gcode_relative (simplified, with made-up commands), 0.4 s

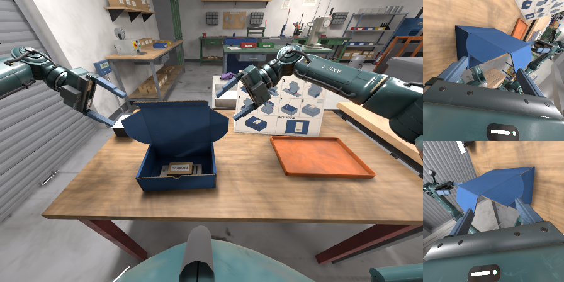R 530 -90 239, -11 80 -59, -3 -59 -80, 92. L 532 265 239, -13 -80 -59, 2 -60 80, 108. Base. Head -4 40. Camera 115 -6 445, 76 -5 -64, -7 -100 0

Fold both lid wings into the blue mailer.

T1 G91 G1 X1.3 Y4.8 Z-3.0 A2.7 B5.8 C-4.1 S108.5
T2 G91 G1 X0.7 Y-4.5 Z-2.0 A-2.5 B6.0 C4.1 S107.6
